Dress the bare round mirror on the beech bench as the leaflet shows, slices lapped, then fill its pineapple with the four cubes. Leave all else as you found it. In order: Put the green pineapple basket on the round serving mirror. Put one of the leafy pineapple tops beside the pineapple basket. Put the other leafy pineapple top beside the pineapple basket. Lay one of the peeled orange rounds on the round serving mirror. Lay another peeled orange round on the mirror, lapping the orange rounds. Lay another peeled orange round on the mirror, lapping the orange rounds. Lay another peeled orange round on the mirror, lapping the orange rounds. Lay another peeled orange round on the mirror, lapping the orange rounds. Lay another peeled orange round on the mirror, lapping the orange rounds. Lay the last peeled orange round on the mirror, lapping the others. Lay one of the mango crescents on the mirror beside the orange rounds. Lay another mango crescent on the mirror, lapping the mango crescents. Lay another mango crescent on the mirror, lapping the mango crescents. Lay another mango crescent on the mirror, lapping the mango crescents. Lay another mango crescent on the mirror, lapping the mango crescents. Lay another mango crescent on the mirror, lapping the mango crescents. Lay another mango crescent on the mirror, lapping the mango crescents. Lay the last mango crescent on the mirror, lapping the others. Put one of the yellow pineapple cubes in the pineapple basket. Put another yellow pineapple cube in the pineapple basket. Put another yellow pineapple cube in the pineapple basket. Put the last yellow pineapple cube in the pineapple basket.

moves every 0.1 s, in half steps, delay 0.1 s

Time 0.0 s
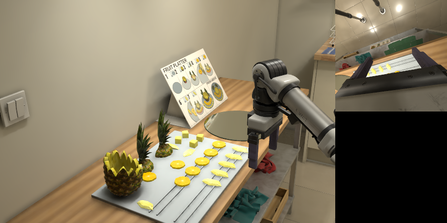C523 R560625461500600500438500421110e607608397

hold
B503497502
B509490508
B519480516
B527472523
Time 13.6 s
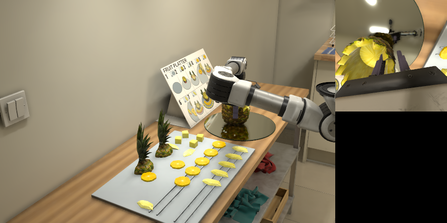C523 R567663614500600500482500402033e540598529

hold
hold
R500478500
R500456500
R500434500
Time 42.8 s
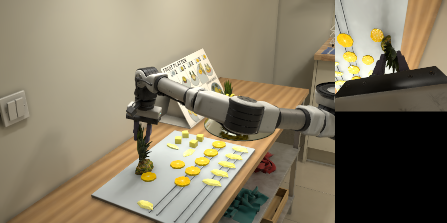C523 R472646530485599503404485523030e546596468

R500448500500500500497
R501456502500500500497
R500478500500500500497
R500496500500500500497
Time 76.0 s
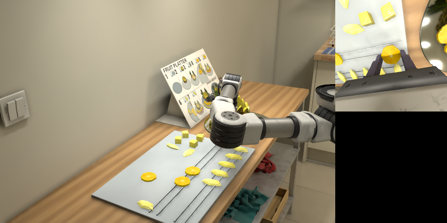C523 R549666570486599499551508586051e538612480

R591502569498500501500
R589498570498500504500
R589498573
R588500576497500502500
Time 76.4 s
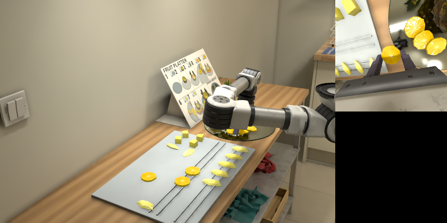C523 R568667584483599497551511586051e535609504

R585502575497500502500e517496628
R579500580e526498624
R571500583498502501500e534498617
R549504582498502501500e535502601
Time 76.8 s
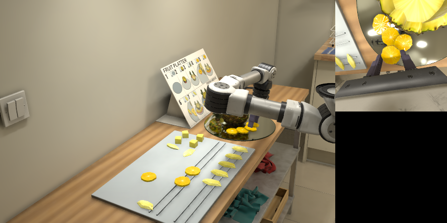C523 R585667600482598495550514585051e539607530

R527514578498500501500
R511528560
R504538536501500502500
R501536516
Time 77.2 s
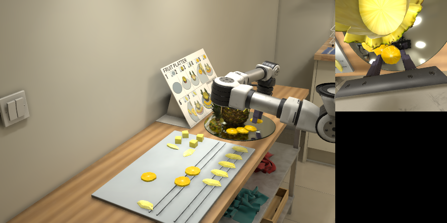C523 R590671614481598493550515585051e545609547

R499528506
R498516501
R500506500500500500507
hold
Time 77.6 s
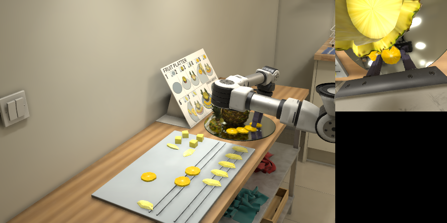C523 R590676616480598494550515585051e546611549

hold
hold
hold
hold
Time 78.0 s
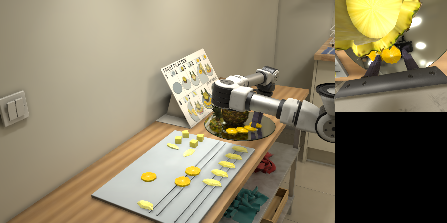C523 R590676616480598494550515585058e546611549

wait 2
R500484500
R497468495
R483456478502492499500
R466458455502484499500
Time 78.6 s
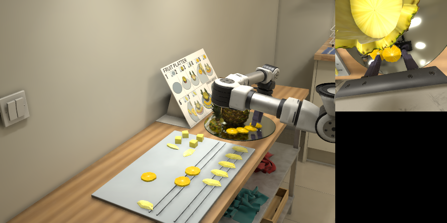C523 R590673615480598494550515585058e546610549

R446466433502474499500
R435478419503470498500
R430488412502466496500e465502384
R429494410502466496500e472506382
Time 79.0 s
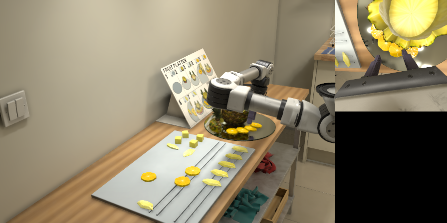C523 R580666603482598493536513592058e540606533

R429498410503466498500e481506381
R429498410504466499500e490506380
R431498409503466498500
R429498410502466499500
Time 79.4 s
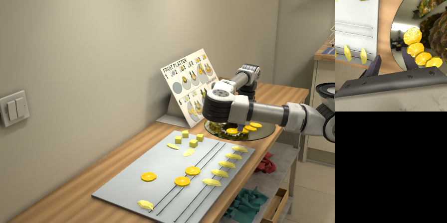C523 R566665585486599492513510599058e535607508

R430496412503466501500
R430496412503468501500
R429498410504468499500
R428498409504466499500e536512398
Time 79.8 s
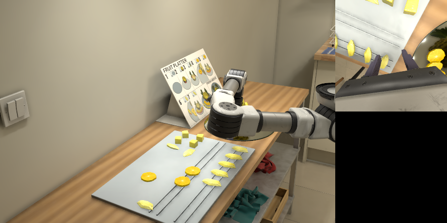C523 R551664567489599492489507599058e538608484

R429498410503466501500e538512405
R429498410503466501500e541514413
R429498410503466501500
R431498409503466501500
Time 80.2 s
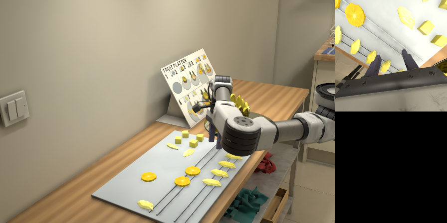C523 R537664548491599493466504594058e546611463

R430500412504468502500
R432504415504468502500
R444510429501474502500
R457516445501480502500
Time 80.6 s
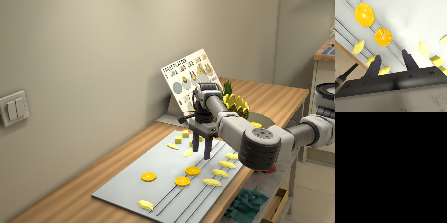C523 R522664530492599494445501583058e555612449

R476512470501488502500
hold
R500500500
hold
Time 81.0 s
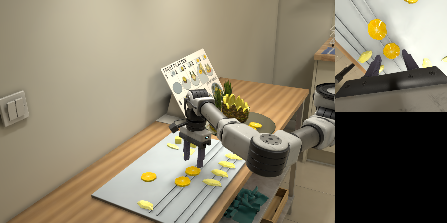C523 R516666523492599494437500577058e558614445

hold
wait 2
R500520500
R500538500500502500500
R498544501
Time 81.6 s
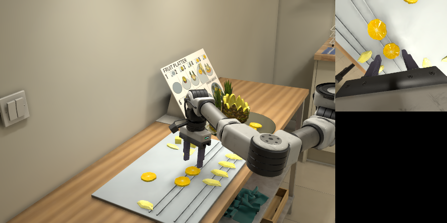C523 R516667523492599494437500577058e558614445

R500538500
R500522500
hold
R500500500
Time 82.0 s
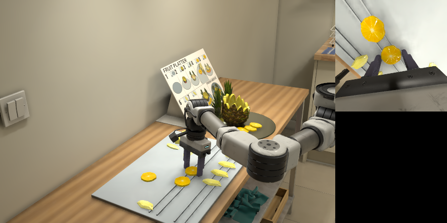C523 R516675523492599494437500578058e558618445

R500500500500500500497
hold
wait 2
R500500500500500500497
hold
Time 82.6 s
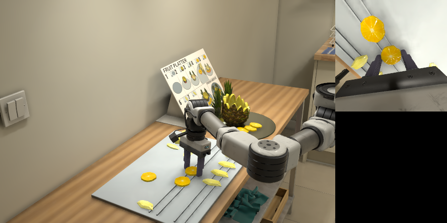C523 R516675523492599494437500578055e558618445

R500498500500500500497
R500484500
R500470500e500494500
R500458500
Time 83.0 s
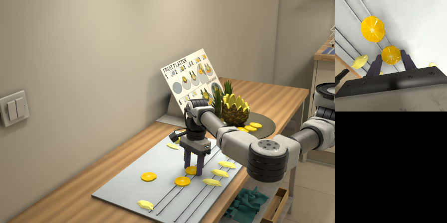C523 R516674523492599494437500578052e558617445

R500460500
R500472500
hold
hold
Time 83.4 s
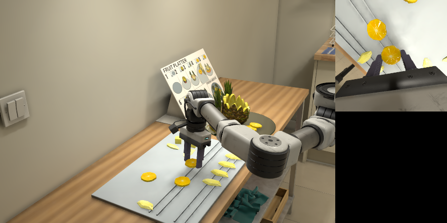C523 R516666523492599494437500578052e558614445

hold
R518500517500504500500
R537500535497508499500
R556500552497512499500
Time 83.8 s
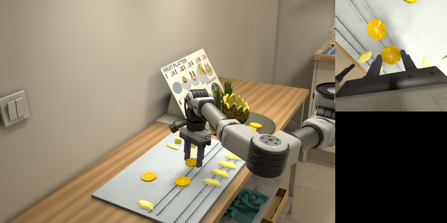C523 R517666524492599494438500578052e557614446

R565502558497516499500
R574502566497518499500
R580500574496518498500
R585500578496518498500
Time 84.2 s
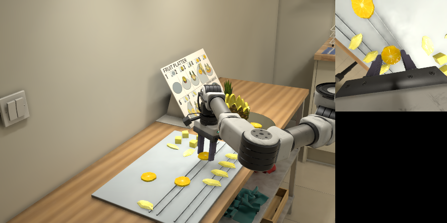C523 R530666536491599492447502585052e552612452

R585500578496520498500e455498573
R584502577496520498500e456496582
R585502578496520498500e457492591
R585500578497520499500e462488602
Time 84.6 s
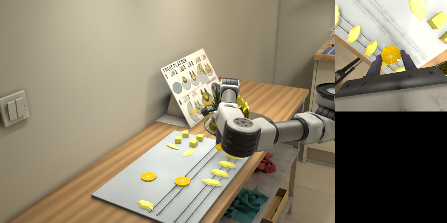C523 R548666551491599490459505591052e543611468

R585500578497520499500e465494611
R583502579497520499500e473490619
R583502582496520498500e480490626
R581500583496520498500e489492629
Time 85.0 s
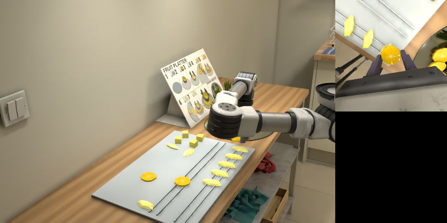C523 R565666567490599489472508596052e536608491

R578500585497520499500e499492630
R574500588497520499500e509494630
R571500590497520499500e519500631
R564502594497520499500
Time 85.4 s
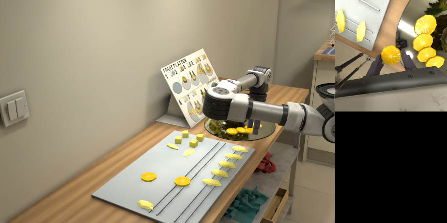C523 R581667584489599487486511598052e536606518

R555502598498520501500
R537502603498518501500
R520502607498516501500
R505508599497514499500
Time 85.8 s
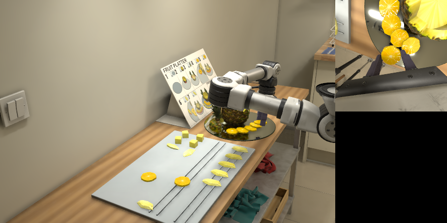C523 R593667604487598487500513599052e543606543

R498516585498512501500
R496526563500510500500
R497534543500506500500
R497534521
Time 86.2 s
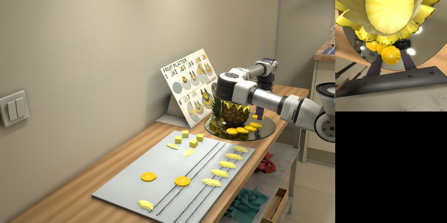C523 R594670622485598486509515598052e551608557

R497528507
R498516501
R500506500501500502507
hold
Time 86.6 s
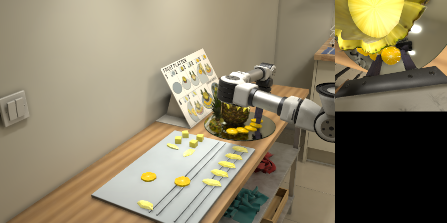C523 R594676625485598486509516598052e552611559

hold
hold
hold
hold
R498482501e498500497
